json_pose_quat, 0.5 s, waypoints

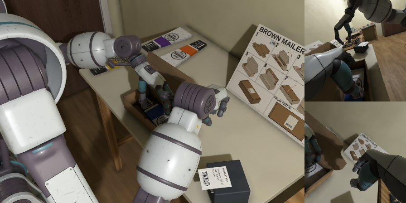R 532 -298 983, 16 5 -99, 95 25 17, 26, tips 21 35 153, 30 81 154, 6 82 155. L 470 -74 903, -13 -28 -95, -28 93 -23, 96, tips 21 0 153, 30 -116 155, 6 -116 154. Base. Camera -52 -816 1762, 42 61 -67, 79 -61 -7
{"right": {"position": [0.532, -0.298, 0.983], "rotation": [0.051, 0.607, 0.790, 0.069], "gripper": 0.026, "thumb": [0.021, 0.035, 0.153], "index": [0.030, 0.081, 0.154], "middle": [0.006, 0.082, 0.155]}, "left": {"position": [0.470, -0.074, 0.903], "rotation": [0.085, 0.130, -0.979, 0.131], "gripper": 0.096, "thumb": [0.021, 0.000, 0.153], "index": [0.030, -0.116, 0.155], "middle": [0.006, -0.116, 0.154]}, "base": [0.000, 0.000, 0.000]}

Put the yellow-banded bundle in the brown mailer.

{"right": {"thumb": [0.022, 0.034, 0.153], "middle": [0.006, 0.081, 0.154]}, "left": {"position": [0.464, 0.122, 0.922], "rotation": [0.029, 0.080, -0.994, 0.066]}}
